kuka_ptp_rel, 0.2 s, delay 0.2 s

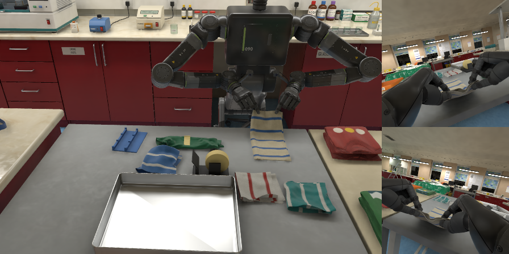R joints 52 44 -106 138 -41 -75 118, 342 -21 880, 49 53 -69, 82 0 57, 0, tips 15 38 125, 17 52 126, 7 45 63, -10 43 56, -22 42 51. L joints 50 54 -104 141 -44 -67 120, 342 65 880, 49 -52 -70, -82 0 -58, 0, tips 16 -39 126, 18 -52 126, 6 -45 62, -10 -43 56, -22 -42 51. Torso joints 276. Base. Camera 1567 -259 1520, -86 -3 -51, -3 100 0

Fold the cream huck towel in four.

R: PTP_REL {A1 1.29, A2 0.25, A3 1.21, A4 0.26, A5 4.27, A6 0.76, A7 -0.24}
L: PTP_REL {A1 1.65, A2 0.14, A3 1.14, A4 0.07, A5 4.74, A6 0.97, A7 -0.36}
